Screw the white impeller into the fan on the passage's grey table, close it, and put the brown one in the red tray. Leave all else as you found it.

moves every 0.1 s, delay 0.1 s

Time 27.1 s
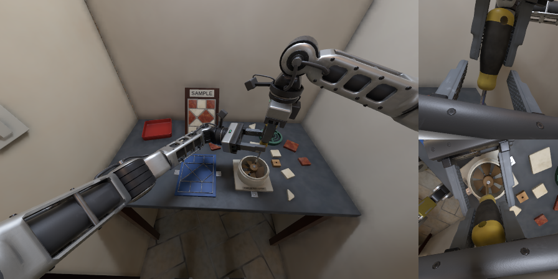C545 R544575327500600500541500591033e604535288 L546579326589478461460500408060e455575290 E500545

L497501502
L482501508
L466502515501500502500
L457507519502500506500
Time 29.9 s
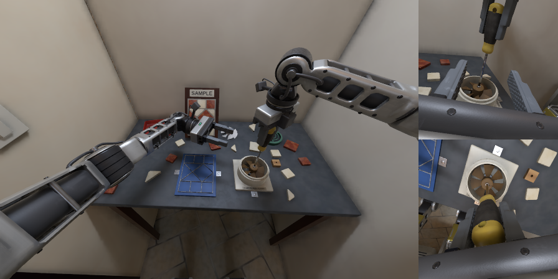C545 R544579327501600501579498561033e604537288 L519586338591501459459500409060e442568296 E500545

R500502500500444500500
R500502500500445500500
R500502500500445500500
R500502500499444500500
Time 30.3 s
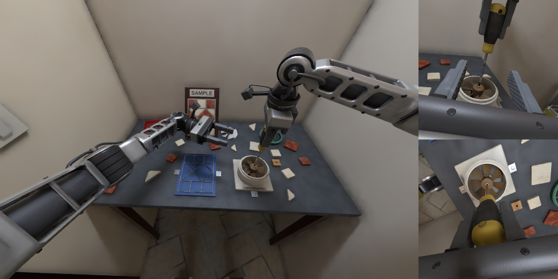C545 R544579327500600502511498599033e605536288 L519586338591500459459500409060e442568296 E500545

R500502500499444500500
R500502500500445500500
R500502499500445500500
R500502499500445500500
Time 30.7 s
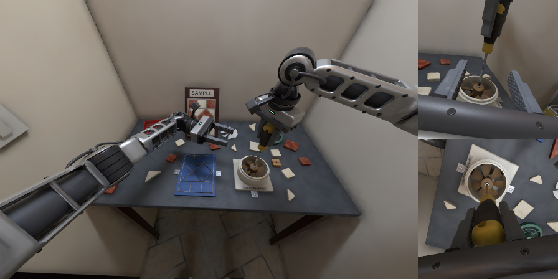C545 R544579327498600501437498577033e605536287 L519586338591500459459500409060e442568296 E500545

R500502499500444500500
R500502500500444500500
R500502500499445499500
R500502500500448499500e499498501
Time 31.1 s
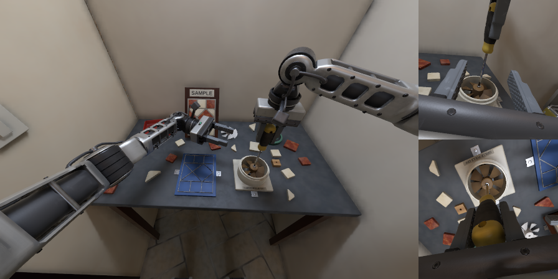C545 R544579327498600500400498508033e605537287 L519586338591501459459500409060e442568296 E500545

R500502499500467500500
R501502499500487500500
hold
hold
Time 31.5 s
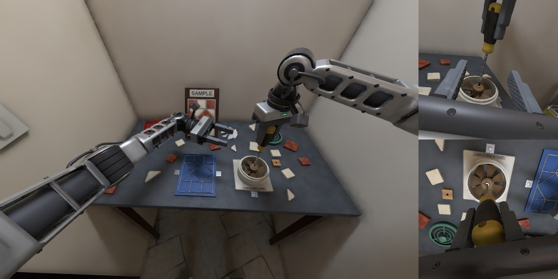C545 R544580327498600500405498470033e605536288 L519586338591500459459500409060e442568296 E500545

R500498500
R500495500499504500500
R500494500499524500500
R500496500500545500500
R500498500500556500500
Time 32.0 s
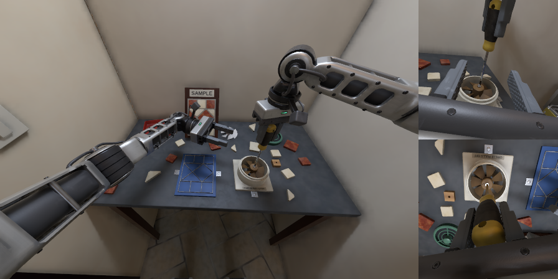C545 R544578327498600499401498483033e604536288 L519586338591500459459500409060e442568296 E500545

R500500501500559500500
R500500501500560500500e500498500
R500500500500559500500
R500499500500559500500
